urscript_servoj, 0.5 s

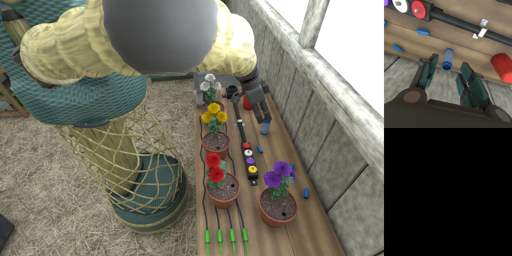R joints 113 27 52 120 69 52 -95, 674 -7 115, 36 11 -92, -26 96 1, 52. Torso joints 692. Camera 609 -649 657, -23 67 -70, 97 24 -9
servoj([1.9747, 0.4713, 0.9095, 2.1030, 1.2068, 0.9035, -1.6511])
rq_move(138)
set_torso([0.692])

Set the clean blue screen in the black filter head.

servoj([1.9206, 0.4492, 0.8895, 2.0535, 1.1588, 0.8809, -1.6415])
